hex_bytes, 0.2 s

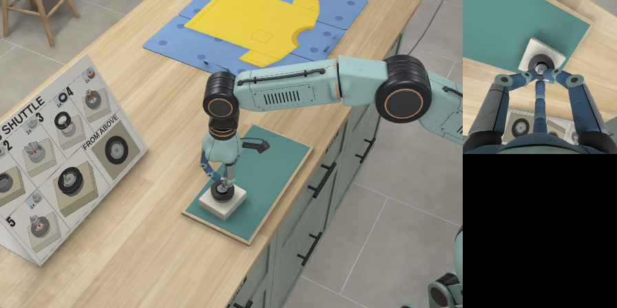R -18 1022 869, 0 100 0, -63 0 -78, 12, tips 0 -13 146, 13 8 147, -11 7 146. Base. Camera 1126, 0 74 68, 100 0 0

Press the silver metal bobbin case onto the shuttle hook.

8018007F2800800800E8A8007D380081A8117FE7D8812803800800800
